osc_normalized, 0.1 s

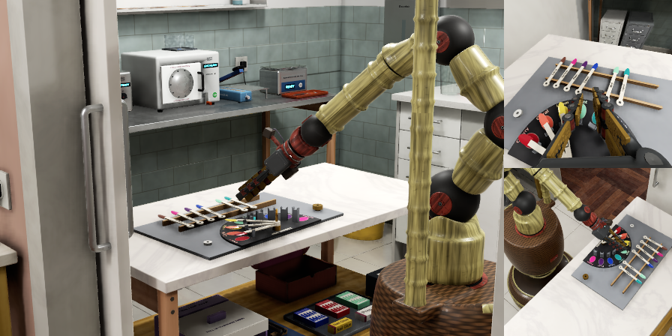R 572 178 93, 67 31 -67, 42 -91 0, 21. Camera -993 1401 648, 76 -61 -24, -63 -78 -1

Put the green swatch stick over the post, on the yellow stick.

[0.133, -0.043, -0.008, 0.003, 0.001, -0.140, 0.69]
